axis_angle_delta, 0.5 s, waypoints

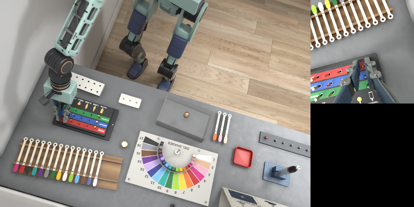R 752 -33 65, 32 9 -94, 28 -96 1, 14. Base. Camera 942 356 1161, -37 -10 -92, -53 84 11

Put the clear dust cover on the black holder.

position: -0.2 0.2 3.0; rotation: 0.55 -0.84 -0.06 0.2; gripper: 1.3
base: 0.0 0.0 0.0
